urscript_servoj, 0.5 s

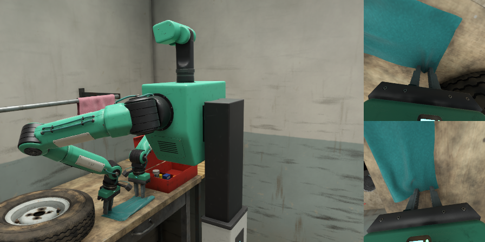R joints 76 26 -122 112 -119 61 3, 404 -90 15, 0 1 -100, 100 7 0, 28. L joints 78 27 -127 116 -134 63 -63, 422 119 17, 19 3 -98, -18 98 0, 20. Torso joints 830. Base. Camera -548 971 656, 53 -83 -17, -84 -54 -2
servoj([1.3209, 0.4587, -2.1221, 1.9540, -2.0809, 1.0703, 0.0457]) # right
rq_move(189) # right
servoj([1.3669, 0.4791, -2.2190, 2.0221, -2.3344, 1.1026, -1.0927]) # left
rq_move(209) # left
set_torso([0.830])
set_base([0.000, 0.000, 0.0000])

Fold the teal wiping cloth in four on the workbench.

servoj([1.3230, 0.4509, -2.1179, 1.9291, -2.0650, 1.0697, 0.0257]) # right
rq_move(153) # right
servoj([1.3549, 0.4785, -2.2259, 2.0373, -2.4000, 1.1397, -1.0445]) # left
rq_move(187) # left
set_base([0.000, 0.000, 0.0004])
